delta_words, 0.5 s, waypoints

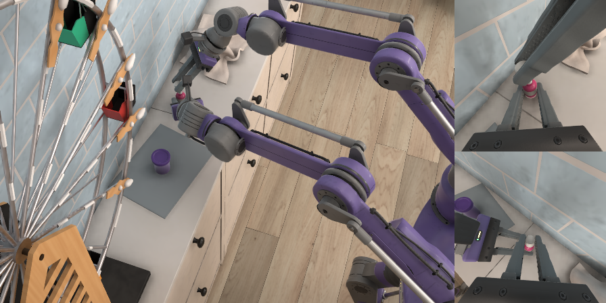R -119 1183 1017, -59 79 -17, -28 0 96, 20. L -115 1253 1018, -22 62 76, 96 0 27, 26. Camera 1272, 1 83 56, 100 -1 0

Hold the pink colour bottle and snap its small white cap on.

R right 1 down 10 tipaway 0 close 10 L down 2 away 1 tipaway 0 close 6
